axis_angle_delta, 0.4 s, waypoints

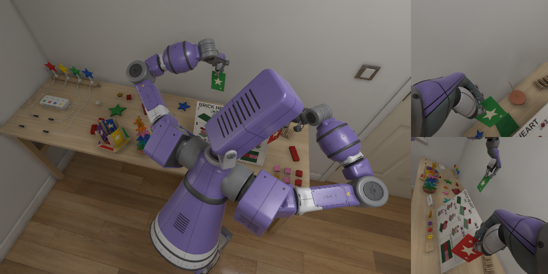R 447 -76 1101, 3 7 -100, 37 92 7, 0, tips 16 40 124, 24 53 126, 7 54 125, -10 43 56. L 493 289 1186, 6 2 -100, -96 -26 -6, 0, tips 15 -40 124, 24 -54 125, 7 -53 126, -10 -43 56. Base. Camera -280 -204 1909, 48 35 -80, 61 -80 2

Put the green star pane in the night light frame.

right position: 0.0 0.1 0.0; rotation: -0.97 -0.26 0.01 0.1; thumb: 0.1 1.1 -0.4; index: -0.1 -0.6 -0.2; middle: -0.1 -0.6 -0.3; ring: 0.0 0.0 0.0
left position: 0.0 0.1 0.0; rotation: -0.87 -0.48 0.04 0.1; thumb: 0.1 -0.9 -0.3; index: -0.1 0.4 -0.1; middle: 0.0 0.6 -0.3; ring: 0.0 0.0 0.0
base: -4.9 6.3 -2.9
